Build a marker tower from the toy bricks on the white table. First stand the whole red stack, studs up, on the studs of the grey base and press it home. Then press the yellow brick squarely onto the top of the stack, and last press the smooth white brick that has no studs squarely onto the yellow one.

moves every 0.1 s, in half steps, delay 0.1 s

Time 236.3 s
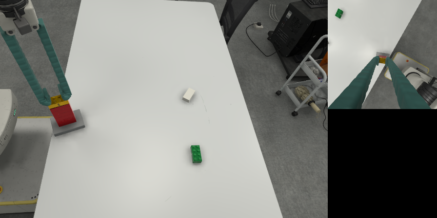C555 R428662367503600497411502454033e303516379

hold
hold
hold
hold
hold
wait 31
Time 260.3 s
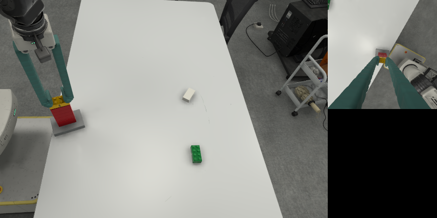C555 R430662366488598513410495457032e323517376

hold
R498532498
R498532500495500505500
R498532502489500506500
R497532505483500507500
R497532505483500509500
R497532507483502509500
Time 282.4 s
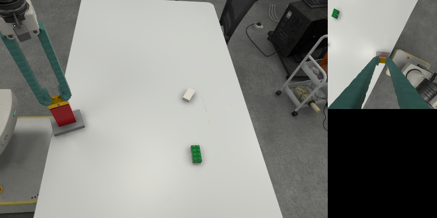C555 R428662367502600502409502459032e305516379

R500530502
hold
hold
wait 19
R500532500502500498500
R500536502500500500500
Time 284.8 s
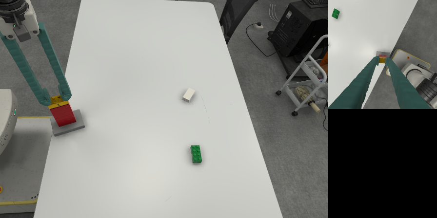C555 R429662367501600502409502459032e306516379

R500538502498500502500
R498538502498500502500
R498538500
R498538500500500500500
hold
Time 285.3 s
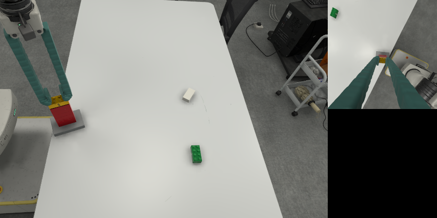C555 R429662367500600500409500459032e308516379

hold
hold
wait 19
R496538501497500496500
R496536503495500493500
R496536503494500489500
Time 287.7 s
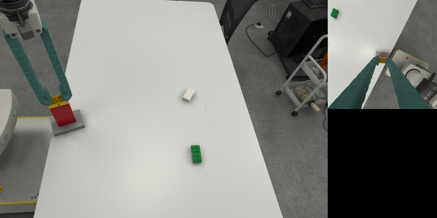C555 R429662367502600499409501459032e305516379

R496536503494500489500
R496534503496500486500
R497534505496500486500
R497534505498500488500
hold
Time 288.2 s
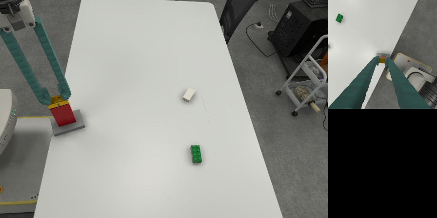C555 R428661367508599493409504459032e298516379

R498536502
hold
hold
hold
hold
hold
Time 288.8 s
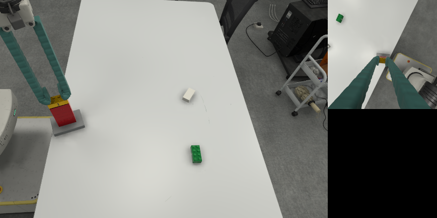C555 R428661367507600494409504459033e298516379

hold
hold
hold
hold
hold
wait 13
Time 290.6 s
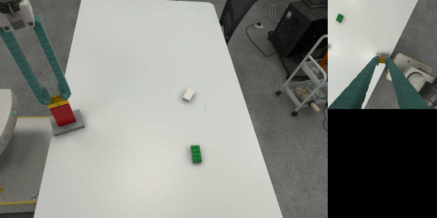C555 R428661367507600494409504459033e298516379

hold
hold
hold
hold
hold
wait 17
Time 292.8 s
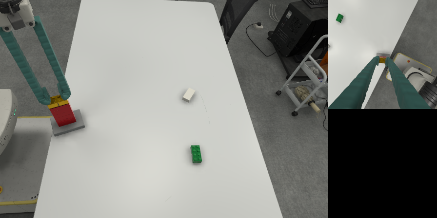C555 R428661367507600494409504459033e298516379

hold
hold
hold
hold
hold
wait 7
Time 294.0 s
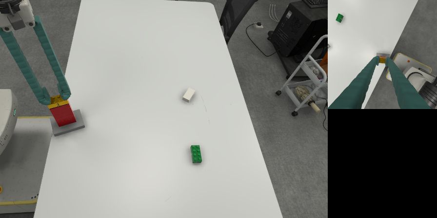C555 R428662367507600494409504459033e298516379

hold
hold
hold
hold
hold
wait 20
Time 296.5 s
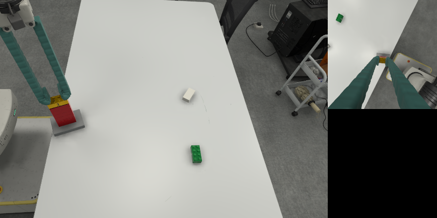C555 R428662367507600494409504459033e298516379

hold
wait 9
R500536500503500495500
R502536500506500499500
R502538500508500501500
R502536498508500501500
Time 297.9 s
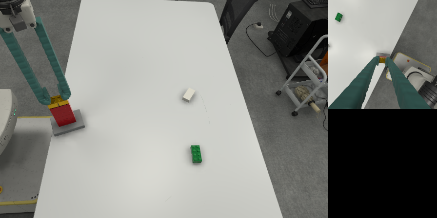C555 R428662367504600496409502459033e302516379

R502536498506500501500
R502536498504500501500
R502538498504500501500
R502538498507500503500
hold
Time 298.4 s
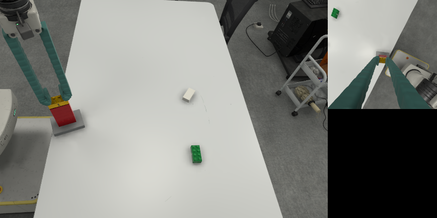C555 R429662367500600501409500459033e308516379

hold
R498538500500500500500
hold
hold
hold
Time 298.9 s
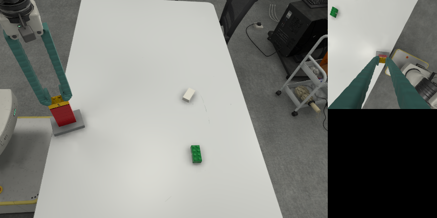C555 R429662367499600502409500459033e308516379

hold
hold
hold
R500538498
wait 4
R498538500
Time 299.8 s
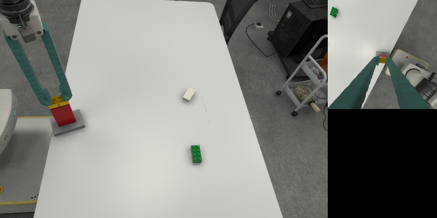C555 R429662367499600501409500459033e309516378

hold
hold
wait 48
R498538498504500501500
R498538498506500501500
R500538498508500501500
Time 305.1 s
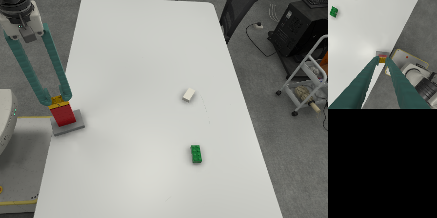C555 R429662367499600503409500459033e309516378

R500538498506500501500
R500538498504500501500
hold
hold
hold
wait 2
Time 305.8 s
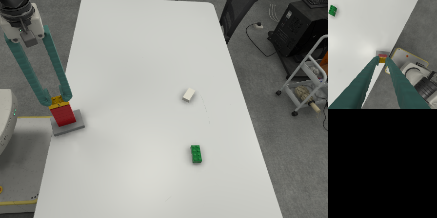C555 R429662366498600505409500459033e311516378

hold
hold
hold
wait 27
R498538500504500499500
hold
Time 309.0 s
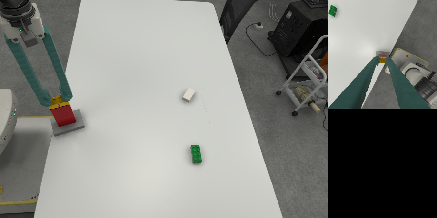C555 R429662366498600505409500459033e311516378

hold
hold
hold
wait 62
R498538498506500497500
R498536498507500495500
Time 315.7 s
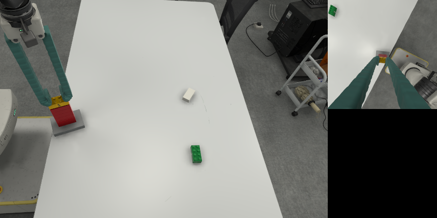C555 R429662366498600505409500459033e311516378

R498536498509500494500
R498536498509502493500
R498536498509502493500
R498536498507500491500
R500536500507500493500
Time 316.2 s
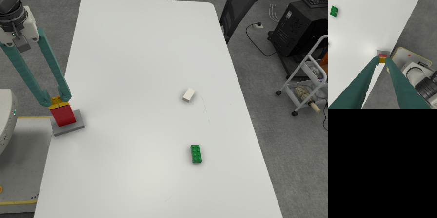C555 R429662366500600509409504460032e308516379

R500536500
hold
hold
hold
hold
hold
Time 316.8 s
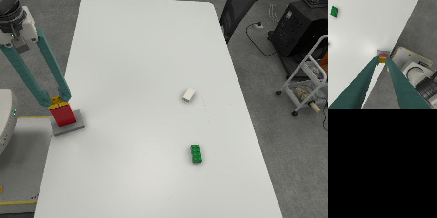C555 R429662366501600510408504460032e308516379

hold
hold
hold
hold
hold
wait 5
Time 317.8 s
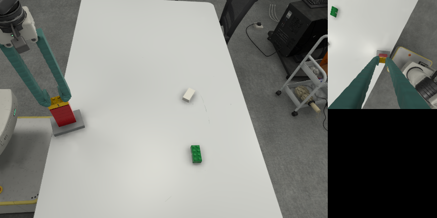C555 R429662366501600510408504460032e308516379

hold
hold
hold
hold
hold
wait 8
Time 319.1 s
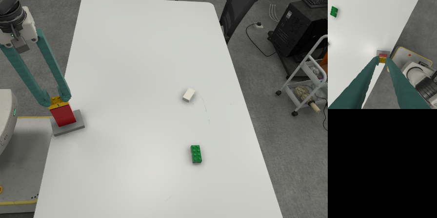C555 R429662366501600509408504460032e308516379

hold
hold
hold
hold
hold
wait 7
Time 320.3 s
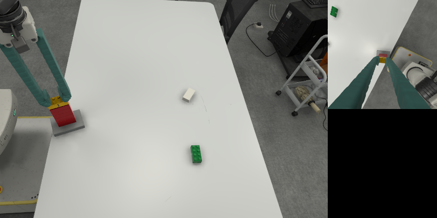C555 R429662366501600509408504460032e308516379

hold
hold
hold
hold
hold
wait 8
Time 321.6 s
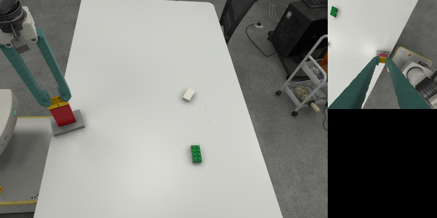C555 R429662366501600509408504460032e308516379

hold
hold
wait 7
R500536500503498495500
R500538502502498500500
R502538502500498500500
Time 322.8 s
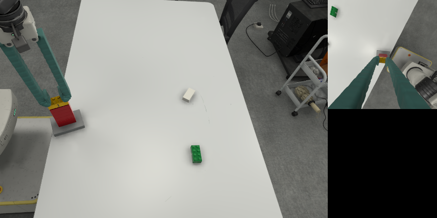C555 R429662366499600508408503460032e310516378

R500540500500498502500
R500540500500498502500
R500540500500498502500
hold
R498540500
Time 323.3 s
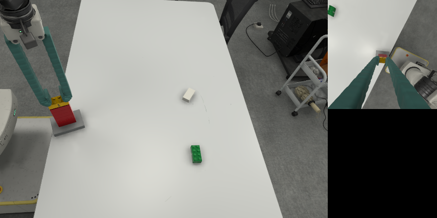C555 R429662366497600505408499460032e312516378

hold
hold
hold
hold
hold
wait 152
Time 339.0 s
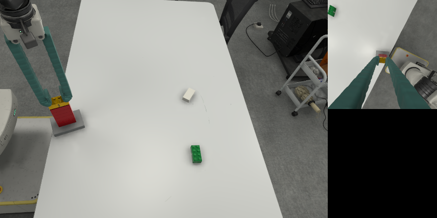C555 R429662366497600505409500460032e312516378

hold
hold
hold
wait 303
R498538500502500502500
hold
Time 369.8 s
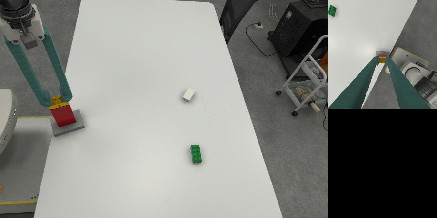C555 R429662366497600505409499460032e312516378

hold
hold
hold
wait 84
R496538503500500500500
R496540503496500499500
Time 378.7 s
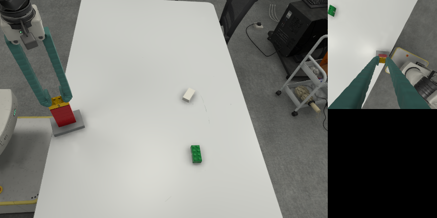C555 R429662366497600505409500460032e312516378

R497540505493500497500
R497540505493500497500
hold
hold
hold
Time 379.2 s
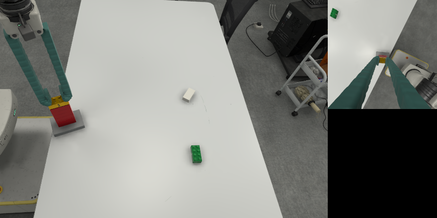C555 R429662367500600500409500460032e308516379

hold
hold
hold
hold
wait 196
R498538500498500502500
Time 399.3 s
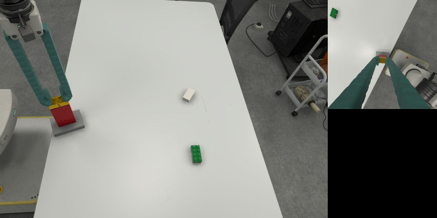C555 R429662367500600501409500460032e308516379

R498538500499500504500
hold
hold
R496540501
hold
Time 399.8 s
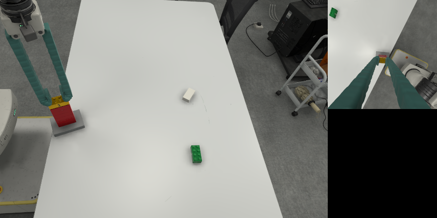C555 R429662367499600500409499460032e309516378

hold
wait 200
R498538502494500503500
R498538502493500505500
R498536502491500506500
R496536503491500506500
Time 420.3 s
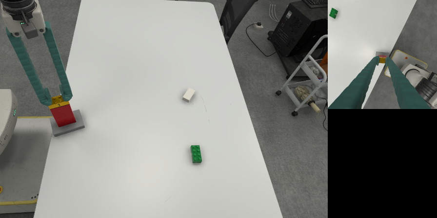C555 R429662367498600497409497460032e309516378

R496536503489500506500
R496536503489500508500
R498536502491500507500
hold
R496536501
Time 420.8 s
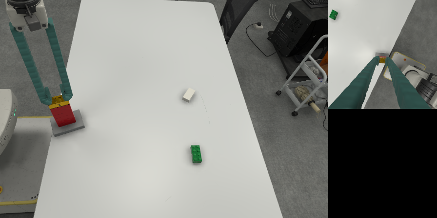C555 R429662367499600492408495460032e309516378

hold
hold
hold
hold
hold
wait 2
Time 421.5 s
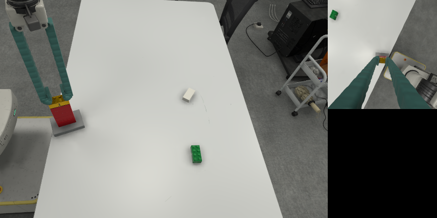C555 R429662368499600492408496460032e309516378

hold
hold
hold
hold
hold
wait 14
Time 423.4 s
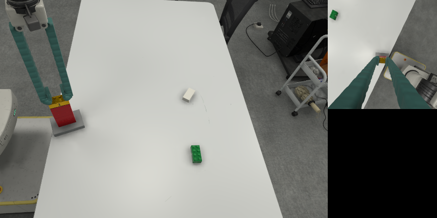C555 R429662368499600492408496460032e309516378

hold
hold
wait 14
R498536500
hold
hold
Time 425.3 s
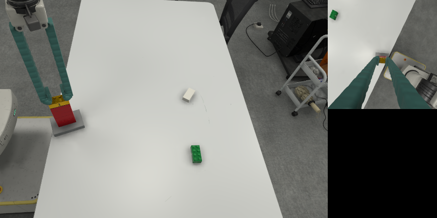C555 R429662368499600492408496460032e309516378

hold
hold
hold
hold
hold
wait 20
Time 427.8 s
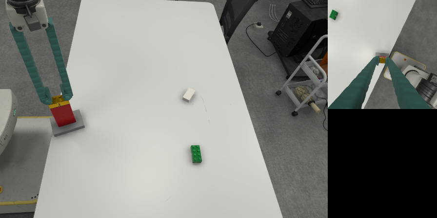C555 R429662368499600492408496460032e309516378

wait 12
R498536498500500510500
R497538496506500513500
R497538494508500515500
R499538494506500515500
R499538494506500513500
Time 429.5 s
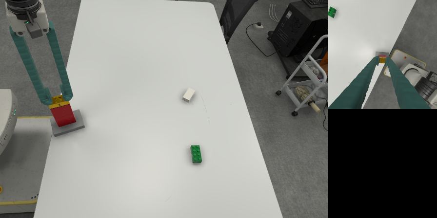C555 R429662367495600500409496460032e314516378

R499538496506500513500
R497538496504500512500
hold
hold
hold
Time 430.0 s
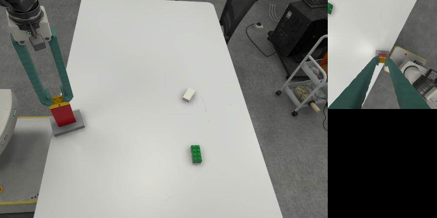C555 R430662367492600506409496460032e317516377

hold
hold
hold
hold
R498538498
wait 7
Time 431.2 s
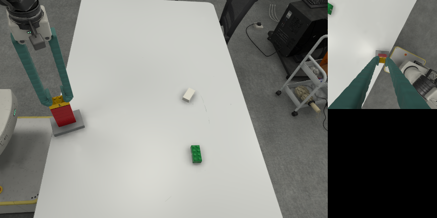C555 R430662366493600505409495460032e317516377

hold
hold
hold
hold
hold
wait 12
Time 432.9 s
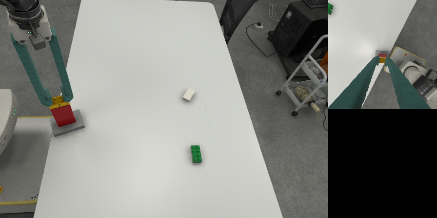C555 R430662366493600505409496460032e317516377

hold
hold
hold
hold
hold
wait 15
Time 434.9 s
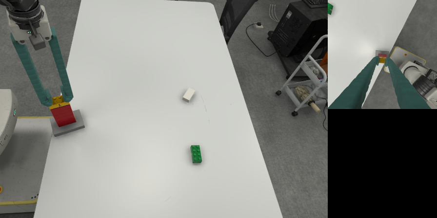C555 R430662366493600505409495460032e317516377

hold
hold
hold
hold
hold
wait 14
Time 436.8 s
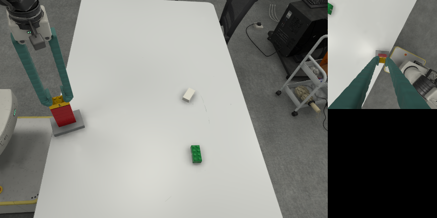C555 R430662366493600505409496460032e317516377

hold
hold
hold
hold
hold
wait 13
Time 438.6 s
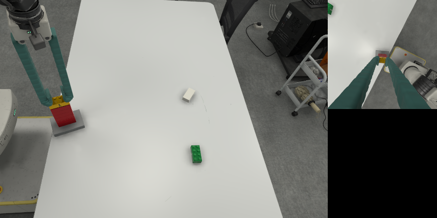C555 R430662366493600505409495460032e317516377

hold
hold
hold
hold
hold
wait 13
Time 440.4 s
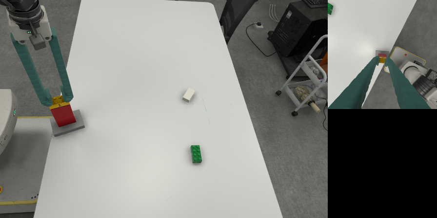C555 R430662366493600505409496460032e317516377

hold
hold
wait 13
R496538501497500507500
R496538501494500503500
R494538501494500499500
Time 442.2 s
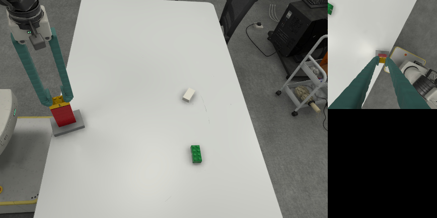C555 R430662366494600505409496460032e315516378

R494540501494500499500
R494540501494500499500
R494540501496500501500
R496540501498500500500
hold
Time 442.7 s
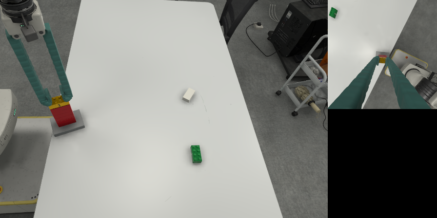C555 R429662367499600500409499460032e309516378

hold
R498538502495500505500
R497538505490500504500
R497538505488500504500
R497538505488500504500
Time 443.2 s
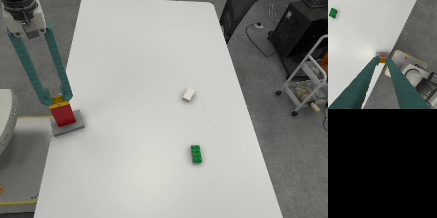C555 R429662367499600496409497460032e309516378

R499538504489500506500
R499538506489500506500
R499538506487500506500
R499540508487500508500
R499540506491500507500
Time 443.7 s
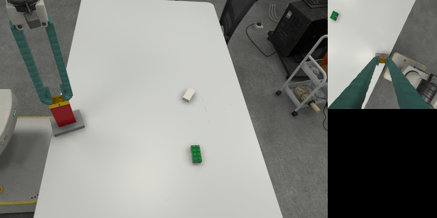C555 R429662368500599488408495460031e309516378

hold
hold
hold
hold
hold
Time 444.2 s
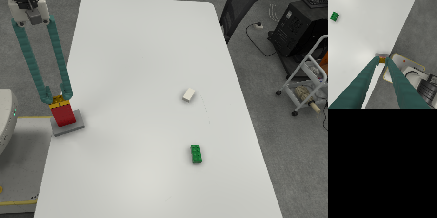C555 R429662368499599487408494460031e309516378

hold
hold
hold
hold
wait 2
R498540502
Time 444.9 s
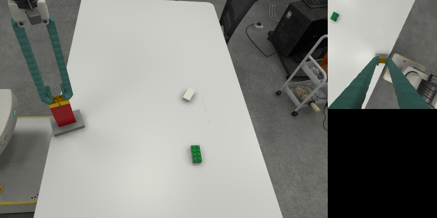C555 R429662368500599487408495460031e308516378

hold
hold
hold
hold
hold
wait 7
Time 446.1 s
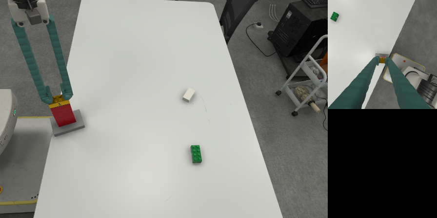C555 R429662368500599487408495461031e308516378

hold
hold
hold
hold
hold
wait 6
